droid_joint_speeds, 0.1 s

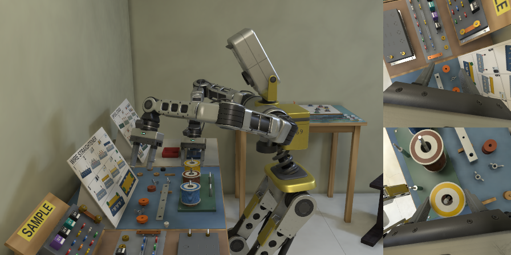R joints 107 49 -118 130 -96 46 10, 354 -89 83, 14 40 -91, 94 -33 0, 77. L joints 116 33 -111 76 -93 89 90, 578 272 239, 27 33 -91, 78 -63 0, 59. Torso joints 364. Base. Camera 555 1540 733, -12 -95 -28, -99 13 -2

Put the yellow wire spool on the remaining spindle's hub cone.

[-0.02, -0.01, -0.01, -0.01, -0.02, 0.00, 0.01, 0.14, 0.00, 0.00, 0.00, 0.00, 0.00, 0.00, 0.00, 0.46, 0.000, 0.000, 0.000, 0.00]
